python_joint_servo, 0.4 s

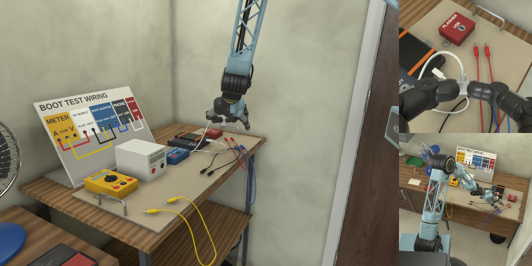R joints 11 46 -22 116 58 -22 78, 625 -471 144, 22 -69 -69, -95 -31 1, 8, tips 0 -19 159, 30 94 176, 0 12 161, -30 94 176. Torso joints 597. Base. Camera 449 605 452, 24 -92 -32, -97 -26 0
arm.servo_j([0.193, 0.799, -0.380, 2.027, 1.013, -0.388, 1.365])
arm.gripper.move(0.008)
arm.move_thumb(0.000, -0.019, 0.159)
arm.move_index(0.030, 0.094, 0.176)
arm.move_middle(0.000, 0.012, 0.161)
arm.move_ring(-0.030, 0.094, 0.176)
torso.move(0.597)
base.move(0.000, 0.000, 0.000)

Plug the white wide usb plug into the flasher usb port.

arm.servo_j([0.220, 0.979, -0.337, 1.767, 1.532, -0.659, 1.086])
arm.gripper.move(0.000)
arm.move_thumb(0.000, -0.004, 0.149)
arm.move_index(0.030, 0.095, 0.176)
arm.move_middle(0.000, -0.013, 0.145)
torso.move(0.596)
